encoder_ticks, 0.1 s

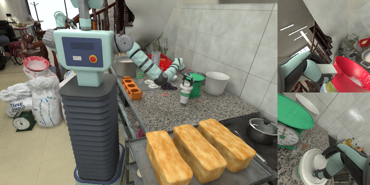R joints -17 45 34 93 47 -104 100, 208 -709 193, 0 0 -100, -10 -100 0, 43, tips 13 9 105, 19 65 106, 3 64 106. L joints 51 21 24 113 68 -126 52, 540 304 550, 47 -19 -86, -88 -6 -47, 27, tips 13 -18 105, 18 -57 105, 4 -58 105. Torso joints 372. Base. Camera -989 -380 731, 88 5 -47, 7 -100 3
1860,2565,2439,3104,2581,864,3189,43,13,9,105,19,65,106,3,64,106,2629,2287,2325,3334,2822,611,2636,27,13,-18,105,18,-57,105,4,-58,105,372,0,0,2048

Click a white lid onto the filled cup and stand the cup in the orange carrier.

1857,2566,2440,3116,2588,858,3185,28,16,45,95,17,43,100,4,50,102,2628,2287,2327,3335,2822,612,2635,12,15,-37,100,17,-43,102,3,-53,103,372,0,0,2048
